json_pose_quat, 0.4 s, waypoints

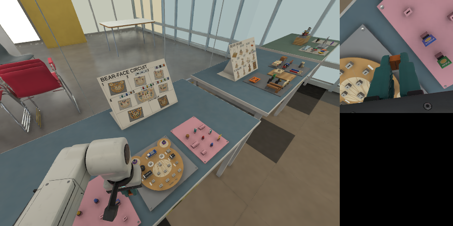R 712 145 89, 0 0 -100, 48 88 0, 14. Base. Camera 507 143 585, 57 -47 -67, -63 -78 0
{"arm": {"position": [0.712, 0.145, 0.089], "rotation": [0.000, -0.248, -0.969, 0.000], "gripper": 0.014}, "base": [0.000, 0.000, 0.000]}

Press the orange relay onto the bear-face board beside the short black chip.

{"arm": {"position": [0.733, 0.081, 0.091], "rotation": [0.001, 0.057, -0.998, 0.000], "gripper": 0.000}}
